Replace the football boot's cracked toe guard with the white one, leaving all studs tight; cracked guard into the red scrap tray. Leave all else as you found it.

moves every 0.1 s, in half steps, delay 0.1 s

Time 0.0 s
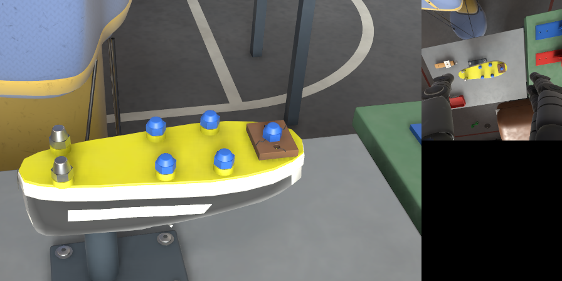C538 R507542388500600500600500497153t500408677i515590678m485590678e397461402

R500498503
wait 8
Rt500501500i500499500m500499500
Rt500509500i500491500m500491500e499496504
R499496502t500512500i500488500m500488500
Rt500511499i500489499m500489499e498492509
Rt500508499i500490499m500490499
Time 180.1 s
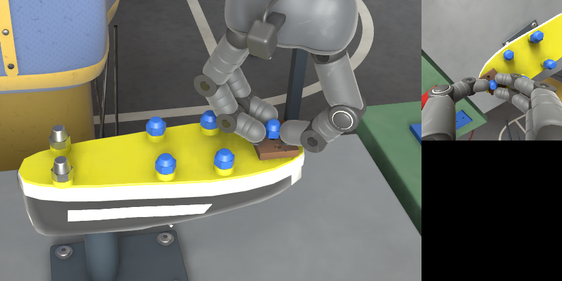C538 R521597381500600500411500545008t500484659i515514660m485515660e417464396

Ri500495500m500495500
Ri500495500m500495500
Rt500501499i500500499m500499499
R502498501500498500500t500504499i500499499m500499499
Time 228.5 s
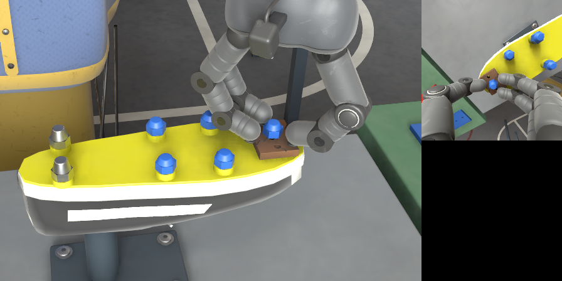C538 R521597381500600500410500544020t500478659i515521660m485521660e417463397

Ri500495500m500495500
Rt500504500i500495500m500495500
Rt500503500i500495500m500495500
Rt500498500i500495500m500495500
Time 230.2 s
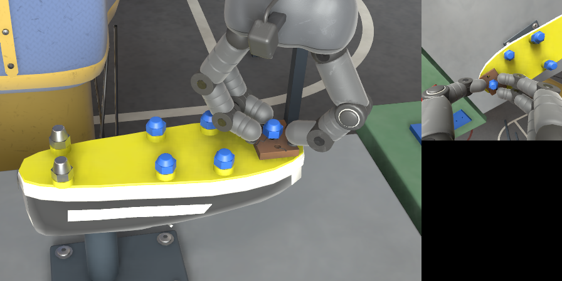C538 R521597381500600500410501543020t500478658i515521660m485521660e417463397

Rt500500501
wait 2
R500498503500502500500
R500498503500504500500t500504500i500496500m500496500
Rt500505500i500495500m500495500
R499498502500502500500t500505500
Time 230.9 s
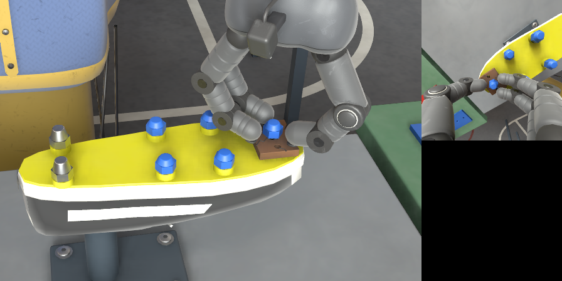C538 R521597381500600500411500545015t500481659i515518660m485518660e417463397

Rt500504500i500495500m500495500
Rt500503500i500495500m500495500
Rt500503500i500495500m500495500
Rt500498499i500495500m500495500
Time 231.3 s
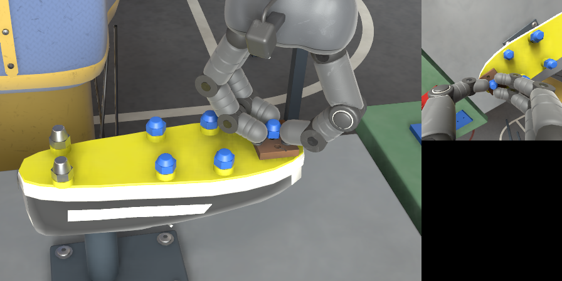C538 R521597381500600500411500545006t500485659i515512660m485512660e416463396

Ri500501500m500495500
Ri500501500m500495500
R502498501500498500500t500503499i500498499m500499499
R502498501499496502500t500505499i500496499m500499498
R502498501499496502500t500506498i500496498m500498497
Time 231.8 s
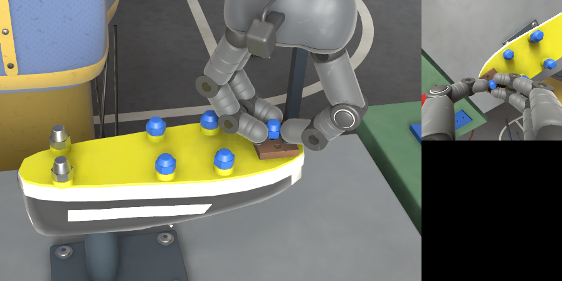C538 R521597381500600500410500544005t500484658i515512660m485511660e417463397

Rt500502499i500499499m500500499
Rt500496500i500505500m500506500
Rt500493501i500508500m500509500
Rt500493501i500508500m500509500
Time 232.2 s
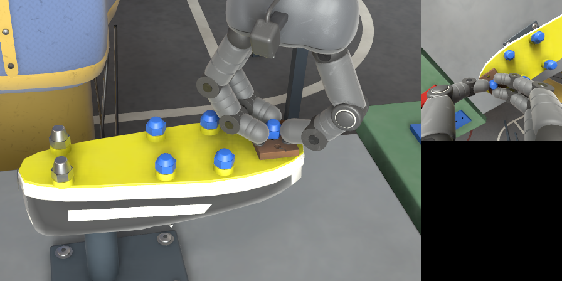C538 R521597381500600500410500543008t500483658i515514660m485514660e417463397

Ri500506500
Rt500499500i500503500
Ri500501500
R499498502
hold
Rm500499500
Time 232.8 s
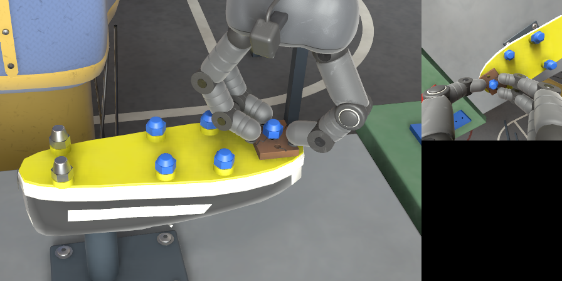C538 R521597381500600500410500543020t500478658i515521660m485521660e417463397

hold
R499498502500502500500
R499498502500504500500t500504500i500496500m500496500
Rt500505500i500495500m500495500
R499498502500502500500i500495500m500495500
